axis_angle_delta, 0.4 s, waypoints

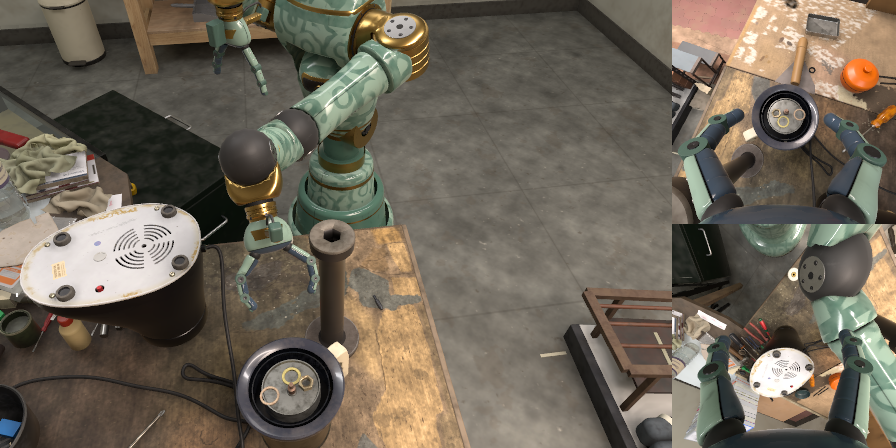R 354 57 377, 0 0 -100, 0 100 0, 83, tips 0 -50 96, 0 49 97. L 574 325 282, 40 59 -71, 83 -56 0, 62, tips 0 37 93, 0 -36 93. Camera 819 583 776, -56 -41 -72, -60 80 1

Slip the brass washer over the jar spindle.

right position: 0.0 0.0 0.0
left position: 0.6 -0.1 -10.7; gripper: 3.8; thumb: 0.0 -1.3 -0.8; index: 0.0 1.2 -0.8
